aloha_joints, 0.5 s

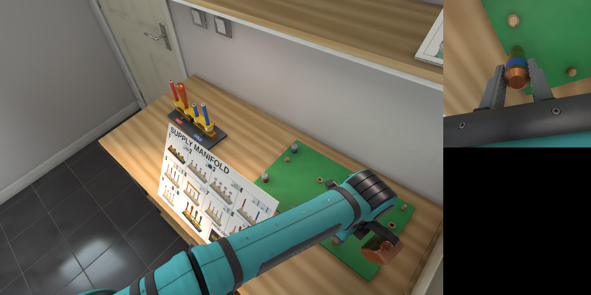R joints 14 -3 104 0 79 80, 611 -133 99, 0 0 -100, 100 -7 0, 29. Base. Camera 269 -177 833, 32 54 -78, 76 -64 -13
[0.239, -0.050, 1.814, 0.003, 1.373, 1.398, 0.27, 0.000, 0.000, 0.000]

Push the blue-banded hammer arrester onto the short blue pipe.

[0.142, -0.085, 1.694, 0.003, 1.528, 1.496, 0.19, 0.000, 0.000, 0.000]
